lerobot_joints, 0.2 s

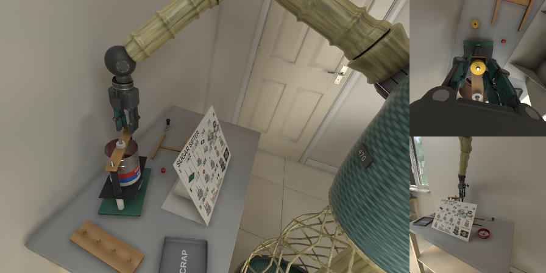R joints 115 17 35 83 -52 -52 -50, 858 -116 264, 1 1 -100, -100 -1 -1, 35. Torso joints 794. Base. Camera 488 408 720, 12 -78 -61, -96 -26 14
{"j1.pos": 115.4, "j2.pos": 16.7, "j3.pos": 35.3, "j4.pos": 83.0, "j5.pos": -51.9, "j6.pos": -51.8, "j7.pos": -50.1, "grip.pos": 31, "t1.pos": 794.4, "forward.pos": 0.0, "left.pos": 0.0, "turn_left.pos": 0.0}

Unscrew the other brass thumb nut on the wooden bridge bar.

{"j1.pos": 117.2, "j2.pos": 13.8, "j3.pos": 30.8, "j4.pos": 82.7, "j5.pos": -45.5, "j6.pos": -49.6, "j7.pos": -25.2, "grip.pos": 32, "t1.pos": 794.4, "forward.pos": 0.0, "left.pos": 0.0, "turn_left.pos": 0.0}
